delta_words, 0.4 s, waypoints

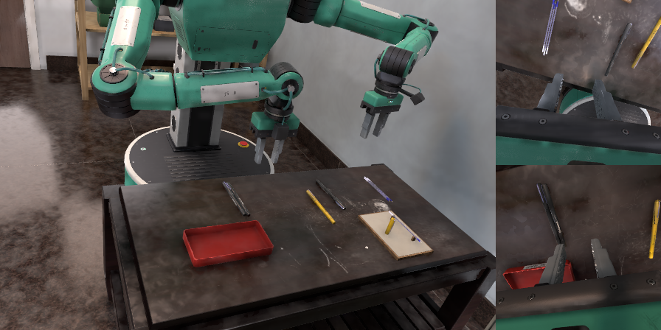R 132 501 895, -2 100 0, 93 1 37, 36. L 434 451 1041, -1 100 -1, -86 -1 -52, 42. Base. Camera 641, 8 51 86, 99 -17 0

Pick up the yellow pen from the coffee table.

R right 115 down 27 away 23 tipaway 0 L right 56 down 2 away 32 ccw 2 B500500500
